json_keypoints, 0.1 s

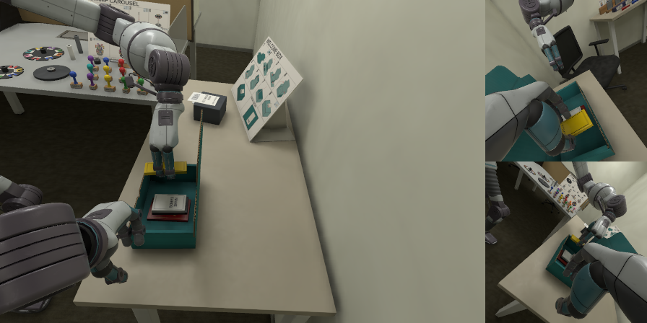R 673 -321 896, 17 1 -99, -4 100 0, 50, tips 22 23 153, 29 93 154, 6 93 154. L 691 -44 870, 0 0 -100, -15 99 0, 35, tips 21 -26 153, 30 -81 155, 6 -81 154. Base. Camera 836 -572 1384, 9 74 -67, 99 -2 11
{"right": {"points": [652.6, -321.8, 1014.3, 674.5, -355.8, 896.1, 671.4, -285.8, 896.1], "thumb": [21.7, 22.7, 153.1], "index": [29.4, 93.2, 154.3], "middle": [6.1, 93.2, 154.5]}, "left": {"points": [690.8, -44.7, 990.2, 686.7, -17.3, 870.3, 694.7, -71.5, 870.1], "thumb": [21.1, -25.8, 153.3], "index": [30.4, -80.8, 154.7], "middle": [5.6, -81.3, 154.3]}, "base": [0.0, 0.0, 0.000]}

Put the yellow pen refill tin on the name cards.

{"right": {"points": [652.2, -321.8, 1014.3, 674.2, -355.5, 896.0, 671.1, -285.8, 896.2], "thumb": [21.9, 23.0, 153.1], "index": [29.3, 93.2, 154.3], "middle": [6.0, 93.1, 154.5]}, "left": {"points": [699.0, -95.7, 989.6, 697.4, -76.0, 869.5, 700.0, -116.0, 869.6], "thumb": [22.0, -41.6, 150.5], "index": [30.0, -72.5, 152.1], "middle": [5.8, -75.5, 152.4]}}
